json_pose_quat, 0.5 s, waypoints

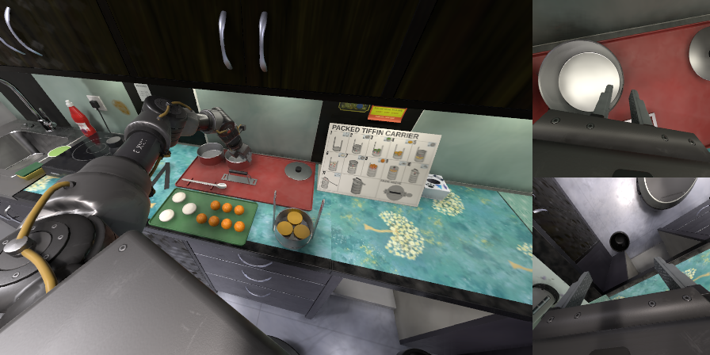R 355 -524 328, 0 0 -100, 0 100 0, 110. L 697 532 73, 44 -5 -90, -11 -99 0, 30. Base. Head 33 44. Camera 119 44 664, 61 39 -69, 54 -84 0
{"right": {"position": [0.355, -0.524, 0.328], "rotation": [0.000, 0.000, 1.000, 0.000], "gripper": 0.110}, "left": {"position": [0.697, 0.532, 0.073], "rotation": [0.014, 0.973, -0.051, 0.225], "gripper": 0.030}, "base": [0.000, 0.000, 0.000], "head": [0.570, 0.768]}

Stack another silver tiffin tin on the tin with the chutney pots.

{"right": {"position": [0.355, -0.524, 0.327]}, "left": {"position": [0.710, 0.531, 0.045], "rotation": [0.013, 0.973, -0.051, 0.225]}}
